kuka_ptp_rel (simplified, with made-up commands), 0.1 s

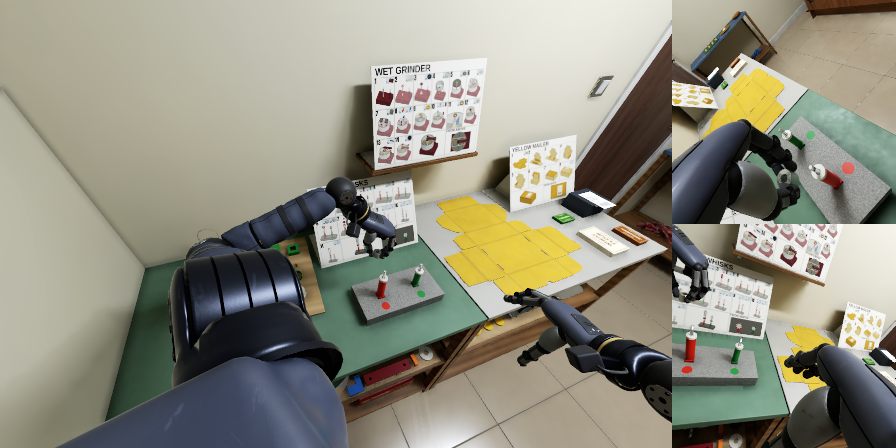R joints 61 21 -74 94 -118 44 -158, 522 111 279, -8 35 -93, 62 75 23, 96, tips 15 -12 123, 21 106 124, 4 106 125, -13 107 122, -28 104 102. L joints -17 53 25 112 72 -71 -22, 421 435 238, 0 0 -100, -90 43 0, 13, tips 15 -32 125, 24 -59 125, 6 -62 125, -10 -43 56, -22 -42 51. Torso joints 832. Base. Head 61 42. Camera 91 74 770, 36 65 -67, 88 -48 0

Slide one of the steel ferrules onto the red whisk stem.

R: PTP_REL {A1 -0.01, A2 0.02, A3 0.00, A4 0.08, A5 -0.08, A6 0.02, A7 0.08}
L: PTP_REL {A1 1.33, A2 -0.51, A3 -2.77, A4 -1.16, A5 -0.58, A6 1.19, A7 -1.14}
L: GRIP(0.0)
